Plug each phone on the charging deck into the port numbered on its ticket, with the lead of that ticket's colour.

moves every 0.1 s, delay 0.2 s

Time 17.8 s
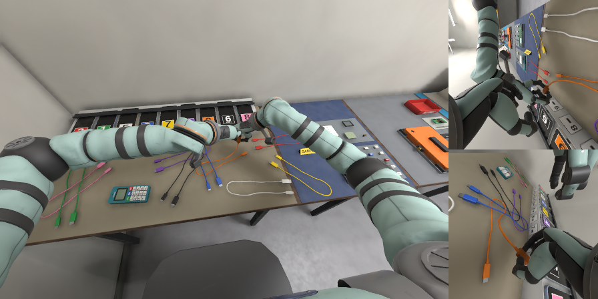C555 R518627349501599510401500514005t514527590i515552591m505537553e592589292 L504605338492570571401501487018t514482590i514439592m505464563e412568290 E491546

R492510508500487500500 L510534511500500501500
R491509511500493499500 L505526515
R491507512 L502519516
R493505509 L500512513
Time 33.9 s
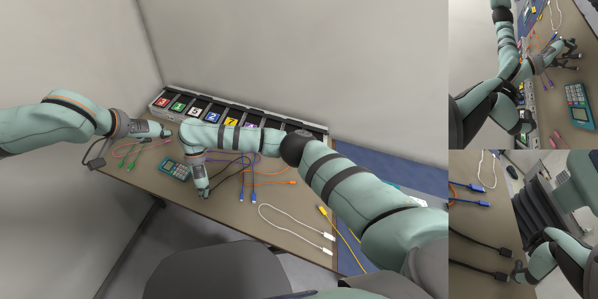C555 R485632302490599497527500404013t514521591i514557591m505537562e549581306 L454591323487591540405500469013t514478590i514443591m505464562e376548261 E491546

R502499499
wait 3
Re499504498
Re499510495
R501499500500499500500e498512493
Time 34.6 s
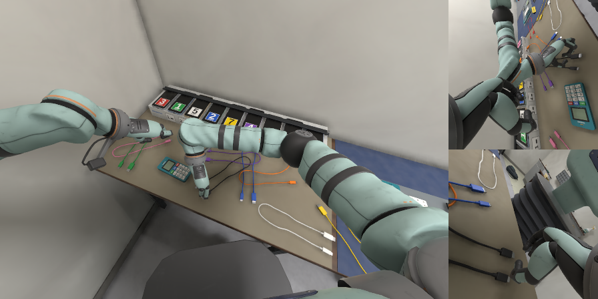C555 R485632301490599497527500404013t514521591i514557591m505537562e549581306 L454591323487591540405500469013t514478590i514443591m505464562e376548261 E491546

R503502500500494500500e495507495
R505505499501488500500
R506509497501480500500
R508512497500474500500
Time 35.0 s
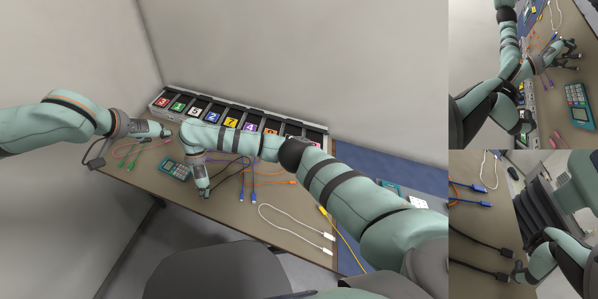C555 R485633302490599496530499405013t514521591i514557591m505537562e548585304 L454591322487591540405500469013t514478590i514443591m505464562e376548261 E491546

R507513498500476500500
R506512499500483500500e491498499
R504511499500491500500e495500499
R502509499
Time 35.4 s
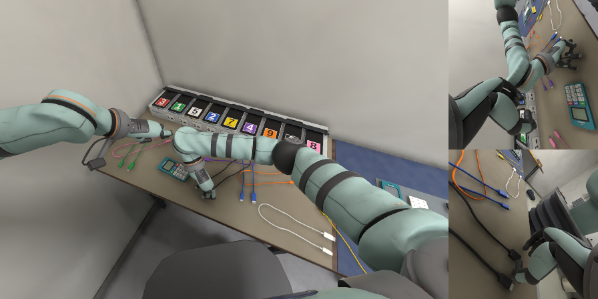C555 R488639301492599494560500420013t514521591i514557591m505537562e544585303 L454591323487591540405500469013t514478590i514443591m505464562e376548261 E491546

R501507499
R501504499
hold
hold
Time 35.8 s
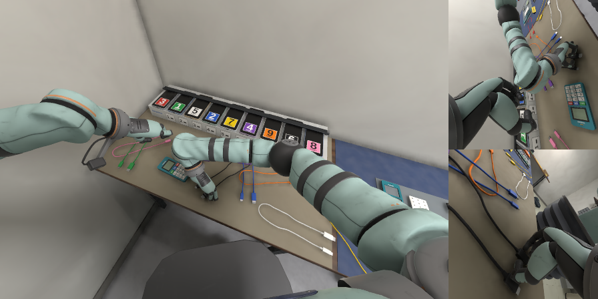C555 R488643301492599493566500425013t514521591i514557591m505537562e542586303 L454591322487591540405500469013t514478590i514443591m505464562e376548261 E491546

hold
hold
Rt501500499
Rt501500500
Rt501503500i500498501
